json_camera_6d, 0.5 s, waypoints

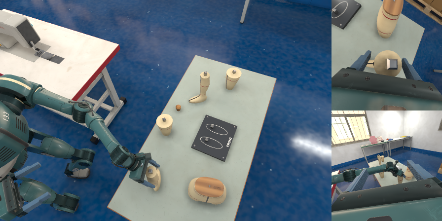R -395 221 681, 82 -47 33, 57 61 -55, 110. L -51 294 976, 63 55 55, -20 79 -58, 85. Base. Camera 1175, -6 -54 -84
{"right": {"position": [-0.395, 0.221, 0.681], "rotation": [-0.065, -0.639, -0.767, 0.572, 0.606, -0.553], "gripper": 0.110}, "left": {"position": [-0.051, 0.294, 0.976], "rotation": [0.751, -0.255, -0.609, -0.197, 0.794, -0.576], "gripper": 0.085}, "base": [0.000, 0.000, 0.000]}

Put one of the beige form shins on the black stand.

{"right": {"position": [-0.395, 0.221, 0.681], "rotation": [-0.065, -0.639, -0.767, 0.573, 0.605, -0.553], "gripper": 0.110}, "left": {"position": [-0.052, 0.294, 0.976], "rotation": [0.749, -0.257, -0.610, -0.197, 0.793, -0.576], "gripper": 0.044}, "base": [0.000, 0.000, 0.000]}
